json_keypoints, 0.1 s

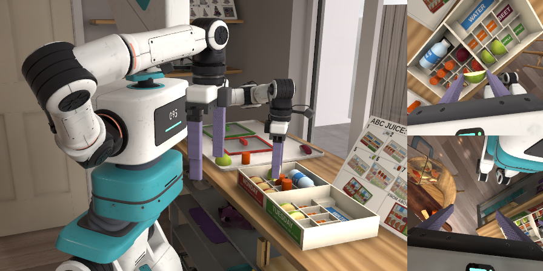R 316 -197 1098, 0 0 -100, 0 100 0, 128. L 390 245 923, -1 0 -100, 7 -100 0, 67. Base. Camera 578 -937 1394, -33 90 -29, 94 34 0
{"right": {"points": [315.7, -196.9, 1217.7, 315.7, -271.0, 1097.8, 315.8, -123.0, 1097.6]}, "left": {"points": [391.3, 244.2, 1042.9, 393.0, 201.3, 922.7, 386.8, 288.1, 923.1]}, "base": [0.0, 0.0, 0.000]}

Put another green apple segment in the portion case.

{"right": {"points": [315.7, -197.1, 1218.1, 315.7, -271.1, 1098.1, 315.7, -123.1, 1098.1]}, "left": {"points": [425.0, 202.8, 1039.9, 416.1, 161.8, 920.0, 433.2, 243.2, 919.8]}}
